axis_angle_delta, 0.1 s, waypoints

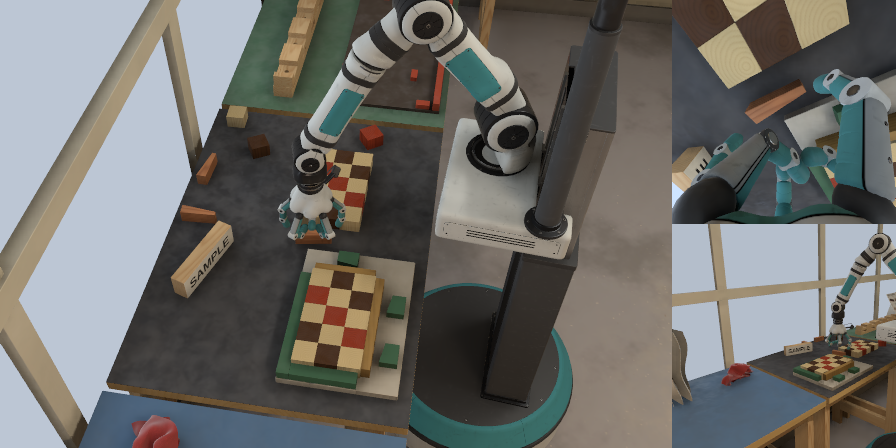R 461 162 70, 0 1 -100, -25 97 1, 39, tips 0 28 100, 62 -20 146, 16 22 109, -16 22 109, -62 -20 147. Base. Camera 96 1303 1467, 17 -63 -76, -97 -25 -1

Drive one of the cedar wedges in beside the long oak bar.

position: -0.1 0.1 0.1; rotation: -0.64 -0.76 -0.12 0.3; gripper: 3.8; thumb: 0.0 0.0 0.0; index: 0.1 0.0 0.0; middle: 0.0 0.0 0.0; ring: 0.1 -0.1 0.0; little: 0.0 0.0 0.0
base: 0.0 0.0 0.0
